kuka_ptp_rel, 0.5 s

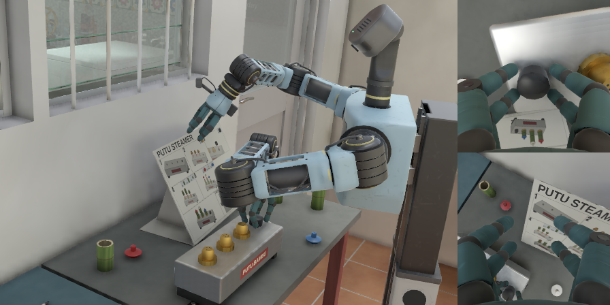R joints 97 38 -79 110 -110 85 -30, 534 -78 346, 55 13 -82, 22 -98 0, 46, tips 19 -31 131, 19 31 131, -19 31 131, -19 -31 131. L joints 74 13 -92 109 -107 90 160, 333 -34 119, 0 0 -100, 43 90 0, 36, tips 18 26 131, 19 -26 131, -19 -26 131, -19 26 131. Torso joints 738. Base. Camera 119 1395 826, 20 -92 -33, -97 -23 7

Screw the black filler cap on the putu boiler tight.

R: GRIP(46.0)
L: PTP_REL {A1 0.09, A2 -0.13, A3 -0.08, A4 -0.04, A5 0.12, A6 -0.03, A7 -0.82}
L: GRIP(24.7)
L: SET_thumb({thumb_x 0.0, thumb_y -6.9, thumb_z 0.0})
L: SET_index({index_x 0.0, index_y 6.9, index_z 0.0})
L: SET_middle({middle_x 0.0, middle_y 8.2, middle_z -0.1})
L: SET_ring({ring_x 0.0, ring_y -6.4, ring_z 0.1})
